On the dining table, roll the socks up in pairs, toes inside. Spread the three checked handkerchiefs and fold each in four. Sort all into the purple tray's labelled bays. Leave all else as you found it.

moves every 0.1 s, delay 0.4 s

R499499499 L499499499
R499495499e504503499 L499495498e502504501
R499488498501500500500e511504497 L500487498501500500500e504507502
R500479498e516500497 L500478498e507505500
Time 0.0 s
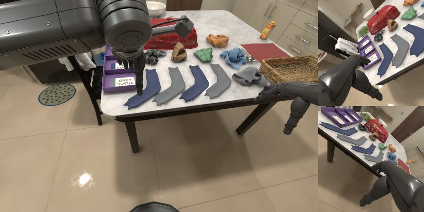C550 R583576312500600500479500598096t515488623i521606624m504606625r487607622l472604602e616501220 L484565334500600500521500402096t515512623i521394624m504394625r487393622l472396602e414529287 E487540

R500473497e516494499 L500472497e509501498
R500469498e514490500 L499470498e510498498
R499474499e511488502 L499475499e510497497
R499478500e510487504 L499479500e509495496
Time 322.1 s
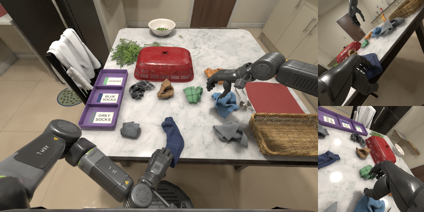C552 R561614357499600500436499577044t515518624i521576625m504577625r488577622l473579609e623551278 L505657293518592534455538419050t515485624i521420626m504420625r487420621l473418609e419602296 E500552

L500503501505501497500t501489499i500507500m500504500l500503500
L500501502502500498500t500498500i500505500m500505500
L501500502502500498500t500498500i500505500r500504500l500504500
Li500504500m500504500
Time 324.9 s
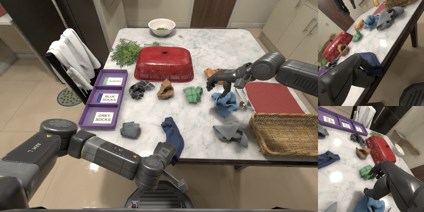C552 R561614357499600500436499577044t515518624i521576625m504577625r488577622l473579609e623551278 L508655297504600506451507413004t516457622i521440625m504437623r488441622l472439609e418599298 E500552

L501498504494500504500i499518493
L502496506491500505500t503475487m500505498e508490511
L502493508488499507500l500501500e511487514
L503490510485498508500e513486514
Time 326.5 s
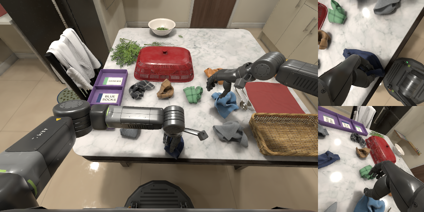C553 R561614357499600500436499577044t515518624i521576625m504577625r488577622l473579609e623551278 L512648305478584451465446423002t516457622i522440626m504439623r488444622l472442610e434589308 E500552

L502502507498496501500t503474487i497519493
L501502506500496500500
L500502506500496500500m500505498
L500502504500497500500t504473486i500520492m500506498r500501500l500501500
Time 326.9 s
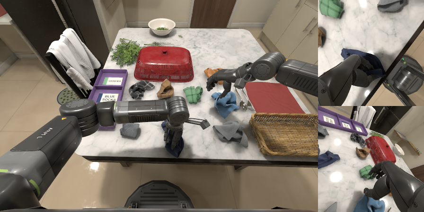C553 R561614357499600500436499577044t515518624i521576625m504577625r488577622l473579609e623551278 L513649309477577441472436428002t516457623i523440626m504439624r488444622l472442610e438589308 E500552

hold
hold
Li497520492
hold
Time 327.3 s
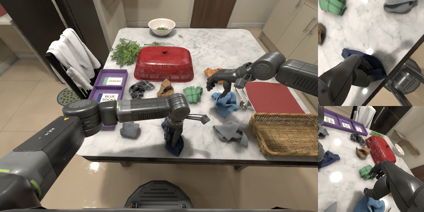C553 R561614357499600500436499577044t515518624i521576625m504577625r488577622l473579609e623551278 L514650312480576438477435428002t515457623i520440626m504440624r488445622l472443610e440589308 E500552

hold
hold
hold
hold
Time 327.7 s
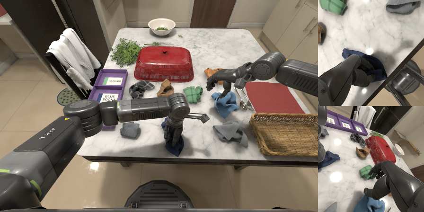C553 R561614357499600500436499577044t515518624i521576625m504577625r488577622l473579609e623551278 L514650312480576438478435428001t516457623i522441626m503440624r488445622l472443610e440589308 E500552

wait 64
L499499499501500499500
L499500500504500499500t504478490i501518493m501504498
L499501501507500498500t504481491i501516494
L500502501509500497500t503487495i500513496m501504499
L500501501510500496500t501499499i499506498m500503500r500497500l500497500e493498501
L500500500511500496500t500507501i499501499m500502501r500495500l500495500
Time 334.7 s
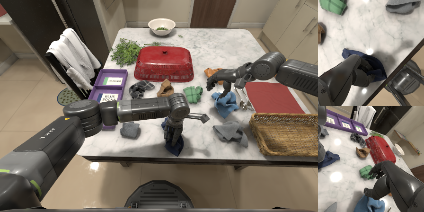C553 R561614357499600500436499577044t515518624i521576625m504577625r488577622l473579609e623551278 L514650312481576438477435427002t514457623i519440626m503440624r488445622l472443610e440589308 E500552

L499500500513500496500t500509501i500500499m500500501r500495500l500495500
L498500499515499496500t500508501i500498499r500496500l500496500
L499500498515500495500t500507501i500497500m500498500r500497500l500497500
L499500497515500495500t500503500
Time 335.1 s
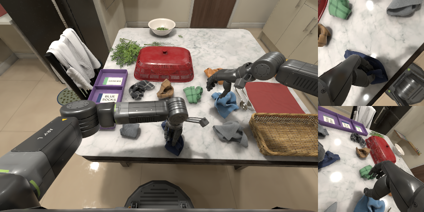C553 R561614357499600500436499577044t515518624i521576625m504577625r488577622l473579609e623551278 L515651314484585449475447419004t515459623i521441626m504440625r488444622l472442609e437589308 E500552

L499500497514500496500t500502500i500497501m500497500r500497500l501497500
L499499499512500496500i500498500
L499499500509500497500t500502500i500498500m500497500r500497500l500497500
L499499500508500498500t500502500i500498500r500497500l500497500
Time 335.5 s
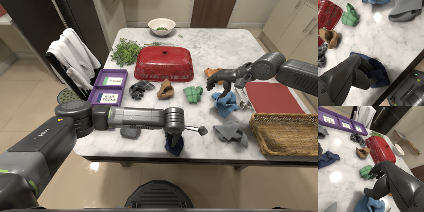C553 R561614357499600500436499577044t515518624i521576625m504577625r488577622l473579609e623551278 L515652314489593465473463411014t515468624i521439625m504439626r488439622l472437610e433589307 E500552

L500499500507500498500t500502500i500498500m500498500
L500499500507500497500t500503500i500497500m500497500r500497500l500497500
L499499500508500497500t500502500l500498500e499500499
L499498499509500497500t500503500i500496500m500497500r500497500l500497500
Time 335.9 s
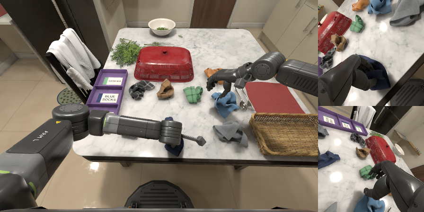C553 R561614357499600500436499577044t515518624i521576625m504577625r488577622l473579609e623551278 L515652315495598483471482406019t515471624i521436625m504436626r488436622l473433610e431592306 E500552

L499497500511500497500i500498500
L499498499511500497500t500504500i500497500m500497500r500497500l500497500
L499497499511500496500t500502500
L499497499511500496500t501504500i500496500m500496500r500497500l500496500
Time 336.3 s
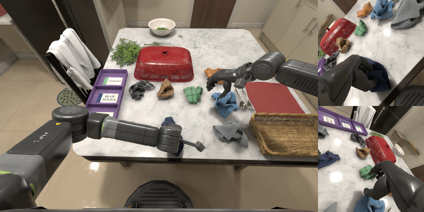C553 R561614357499600500436499577044t515518624i521576625m504577625r488577622l473579609e623551278 L515652315498600492470492405025t515473624i521433625m504433626r488432622l473431610e430592305 E500552

L499496499511500497500t501504500
L499498499507500498500
Lr500499500
Lt500499500
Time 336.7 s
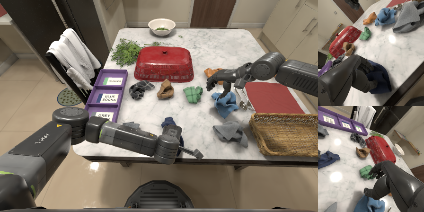C553 R561614357499600500436499577044t515518624i521576625m504577625r488577622l473579609e623551278 L515651316503600509470510405032t515477624i521430625m504430626r488429622l473427610e429594304 E500552

hold
hold
L500493499500501500500t500499500i500501500m500501500l500501500
L500489498r500501500l500502500e501493505
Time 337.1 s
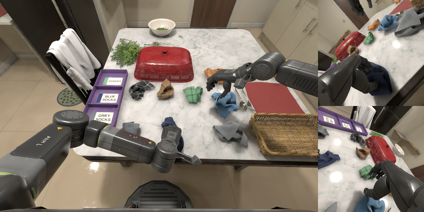C552 R561614357499600500436499577044t515518624i521576625m504577625r488577622l473579609e623551278 L515651317506598517471518406038t515480624i521427625m504427626r488427622l473425610e429596303 E500552

L500488497501502500500t500499500l500501500
L499491496500502501500m500501500r500502500l500501500
L498493494497502502500t500499500i500501500r500501500
L497495491494501502500r500501500l500501500
L496496488492500502500t500495499i500503499m500502499r500506500l500506500
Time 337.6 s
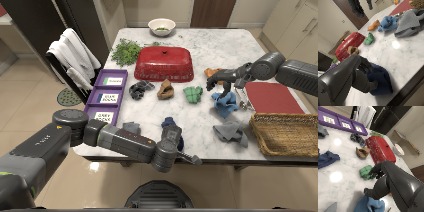C553 R561614357499600500436499577044t515518624i521576625m504577625r488577622l473579609e623551278 L516649316506598517470518406036t515479624i521428625m504428626r488427622l472425610e429594304 E500552

L495497486492500502500t499500500i500501500m500501500r500501500l500501500
L495498487492500503500t500496500i500502500m500502500
L495499489492500503500t500496500i500502500
L497499492491500503500t500497500r500498500
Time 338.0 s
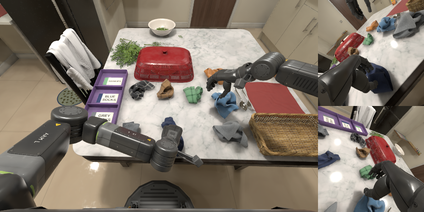C553 R561614357499600500436499577044t515518624i521576625m504577625r488577622l473579609e623551278 L515646313504599512467513406034t515478624i521429625m504429626r488429622l472427610e428593305 E500552

L498501494490500503500t500502500i500498500m500498500r500498500l500498500
L499502497490500503500t500506500i500496500m500497500r500498500
L499505497490500504500t500505500i500497500m500498500e504496504
L499506498490500504500t500504500i500497500m500497500r500498500l500498500
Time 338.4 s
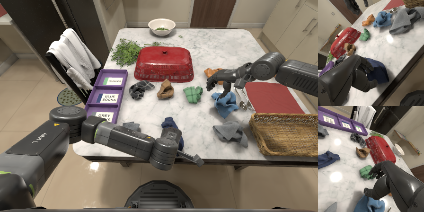C552 R561614357499600500436499577044t515518624i521576625m504577625r488577622l473579609e623551278 L513646308500600500467500406027t515473624i521431625m504431625r488430622l472428610e428592305 E500552

L499507498490500503500t500503500i500497500r500498500l500497500
L498508500490500503500m500498500r500498500
L499509500491500503500
L499506500494500502500
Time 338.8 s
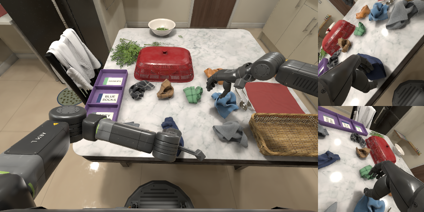C553 R561614357499600500436499577044t515518624i521576625m504577625r488577622l473579609e623551278 L513647306495599488468487406034t515478624i521428625m504428625r488428622l472426610e429592305 E500552

L499502499
Lm500499500
hold
Li500499501m501499500
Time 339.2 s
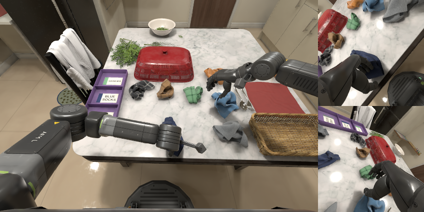C553 R561614357499600500436499577044t515518624i521576625m504577625r488577622l473579609e623551278 L512651306491596474468472409039t515480624i521426625m504426625r488425622l472423610e430592306 E500552

L498501496501500500500
L497501492502500499500
L496502488504500499500
L496503486504500499500
L496503486504500499500t500501500m500499500r500499500
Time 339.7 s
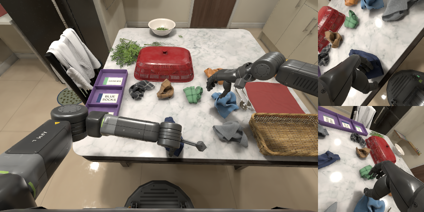C553 R561614357499600500436499577044t515518624i521576625m504577625r488577622l473579609e623551278 L513651306490595472469470410040t515481624i521426625m504426625r488425622l472423610e430592306 E500552

L497503486504500498500
L496504485506500498500
L496504483509500497500
L496505483512500496500e501508494
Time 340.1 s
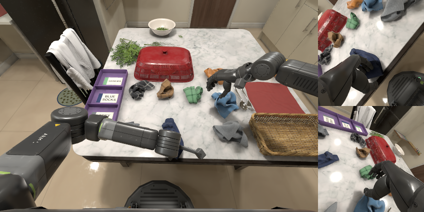C553 R561614357499600500436499577044t515518624i521576625m504577625r488577622l473579609e623551278 L512651302492597477468476408040t515481624i521425626m504425625r488425622l472423610e429593305 E500552

L496505482513500496500i500500499m499500500
L496505484512500496500i500501499
L497505486512500496500
L497505490513500496500t500501500i500501500m500500501r500499500l500499500
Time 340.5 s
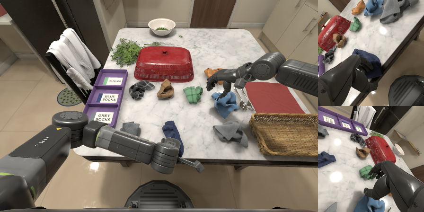C553 R561614357499600500436499577044t515518624i521576625m504577625r488577622l473579609e623551278 L511652297497599491467490406042t515481624i521424626m504424625r488424622l472423610e428597302 E500552

L498505493514500495500
L498506496514500495500t500502500i500500501m500499500r500499500l500498500e497516486
L498506496514500495500t500501500m500499500e494520480
L498506496514500495500t500502500i500499500m500498500r500498500l500498500e495518480
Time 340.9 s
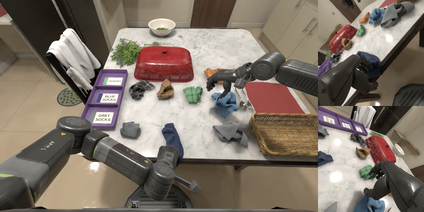C552 R561614357499600500436499577044t515518624i521576625m504577625r488577622l473579609e623551278 L510654293503600509467509406042t515482624i521424625m504424625r488424622l472423610e429601299 E500552

L498507497515500495500r500499500e496515483
L499507498515500494500r500499500e496516482
L499506498515500494500e494517479
L499506498515500495500e493516477
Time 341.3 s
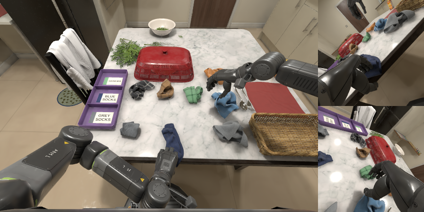C552 R561614357499600500436499577044t515518624i521576625m504577625r488577622l473579609e623551278 L510656292510595529469530410045t515483624i521423626m504423625r488423622l472421610e428608293 E500552

L499506499515500495500m501500500e494515476
L499506500515500495500e494514477
L499505500515501494500i500501500e495513478
L499504501512501495500t500499500r500504500l500504500e497510483
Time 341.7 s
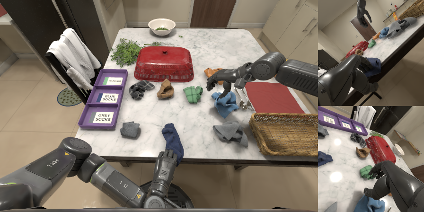C552 R561614357499600500436499577044t515518624i521576625m504577625r488577622l473579609e623551278 L510657292516587546472549417047t515484624i521422625m504422625r488422622l472420610e427612287 E500552

L500502501508500497500t501492500i500504500m500502500r500505500l500505500
L500500502505500498500t500498500i500502500r500502500l500500499
L500499502504500498500t500497500i500505500m500505500r500502500l500501500
L500499502504500498500t500497500i500505500m500505500r500503500l500503500
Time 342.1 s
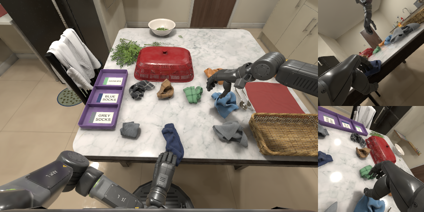C552 R561614357499600500436499577044t515518624i521576625m504577625r488577622l473579609e623551279 L510659293522575563475566429047t515484624i521422625m504422625r488422622l472420610e425618278 E500552

L500498502504500498500m500505500e499502495
L500498502501500500500t500496500i500505500m500505500r500504500l500504500
L500498501496500501500t500497500i500502500m500501500r500504500l500504500
L500497502493500502500t500488498i500507499m500503499r500504500l500504500
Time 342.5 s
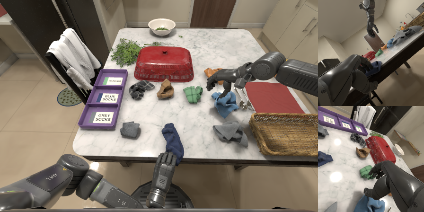C552 R561614357499600500436499577044t515518624i521576625m504577625r488577622l473579609e623551278 L511659294523569568478572435040t515480624i521425625m504425625r488426622l472423609e425619275 E500552

L499496502492500503500t500497500i500504500m500504500r500502500
L500496502492500503500t500498500i500505500m500504500r500503500l501503500
L500496501492500502500i500504500m500504500
L500496502490500503500t500498501i500506500m500505500r500504500l500503500
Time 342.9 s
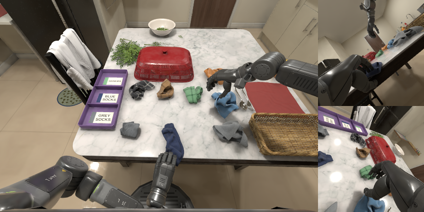C552 R561614357499600500436499577044t515518624i521576625m504577625r488577622l473579609e623551278 L511658295523571567477571433029t515473624i521429625m504429625r488432622l472430609e424620275 E500552

L500495503487500504500m500505500
L500495503484501505500t500497500i500506500m500505500r500504500l500504500
L500495503483500506500t500494498i500506498m500502499r500505500l500506500
L500496504483500506500t501482494i499512496m500506498r500505500l500506500e502494511
